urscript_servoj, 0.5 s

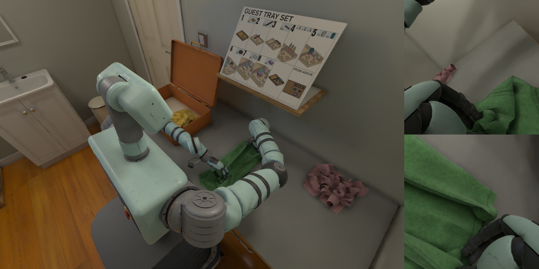R joints 73 23 -67 60 83 -82 10, 587 -72 28, -1 -50 -87, 47 76 -44, 14, tips 13 25 105, 18 52 105, 4 52 106. L joints 46 40 -72 122 41 -47 47, 326 -42 33, 0 -29 -96, -44 86 -26, 14, tips 13 -25 105, 18 -52 105, 3 -52 105. Torso joints 254. Base. Camera -21 -378 836, 42 55 -72, 75 -66 -7
servoj([1.2814, 0.3986, -1.1673, 1.0469, 1.4572, -1.4263, 0.1720]) # right
rq_move(209) # right
set_thumb([0.013, 0.025, 0.105]) # right
set_index([0.018, 0.052, 0.105]) # right
set_middle([0.004, 0.052, 0.106]) # right
servoj([0.8035, 0.6950, -1.2568, 2.1238, 0.7117, -0.8239, 0.8157]) # left
rq_move(210) # left
set_thumb([0.013, -0.025, 0.105]) # left
set_index([0.018, -0.052, 0.105]) # left
set_middle([0.003, -0.052, 0.105]) # left
set_torso([0.254])
set_base([0.000, 0.000, 0.0000])

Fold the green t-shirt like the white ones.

servoj([1.2985, 0.3578, -1.1519, 1.0237, 1.4558, -1.4105, 0.1825]) # right
rq_move(171) # right
set_thumb([0.013, 0.020, 0.105]) # right
set_index([0.018, 0.058, 0.105]) # right
set_middle([0.003, 0.058, 0.105]) # right
servoj([0.8481, 0.7785, -1.2628, 2.1896, 0.7882, -0.8638, 0.8190]) # left
rq_move(171) # left
set_thumb([0.013, -0.020, 0.104]) # left
set_index([0.018, -0.058, 0.105]) # left
set_middle([0.003, -0.058, 0.105]) # left
